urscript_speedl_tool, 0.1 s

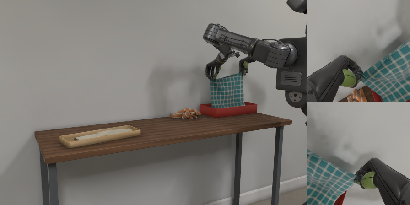R 605 115 1974, -10 98 19, -44 -22 87, 0, tips 15 41 125, 22 51 126, 4 49 126, -13 47 122, -27 49 109. L 383 133 1855, -10 98 20, 46 22 -86, 0, tips 15 -45 122, 21 -57 125, 4 -56 125, -12 -51 121, -28 -53 110. Base. Camera 376, 0 16 99, 100 0 0

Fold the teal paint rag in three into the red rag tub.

speedl(in_tool([0.002, 0.025, 0.050, -0.12, -0.06, -0.01]), a=5) # right
rq_move(255) # right
set_thumb([0.000, 0.000, 0.000]) # right
set_index([0.000, 0.000, 0.000]) # right
set_middle([0.000, 0.000, 0.000]) # right
set_ring([0.000, 0.000, 0.000]) # right
set_little([0.000, 0.000, 0.000]) # right
speedl(in_tool([-0.005, -0.023, 0.044, 0.06, -0.11, -0.06]), a=5) # left
rq_move(255) # left
set_thumb([0.000, 0.000, 0.000]) # left
set_index([0.000, 0.000, 0.000]) # left
set_middle([0.000, 0.000, 0.000]) # left
set_ring([0.000, 0.000, 0.000]) # left
set_little([0.000, 0.000, 0.000]) # left
set_base([0.000, 0.000, 0.00])
